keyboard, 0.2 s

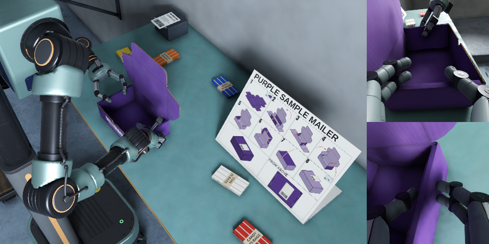R -112 1095 867, 15 70 70, 78 36 -52, 25, tips 0 -22 145, 12 19 146, -12 20 146. L -256 1063 1024, 60 33 -73, -79 14 -59, 50, tips 0 34 146, 12 -33 146, -12 -33 146. Base. Camera 1150, 0 77 64, 100 0 0

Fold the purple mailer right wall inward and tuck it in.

R> x14 middle 0 -1 -1 L> z2
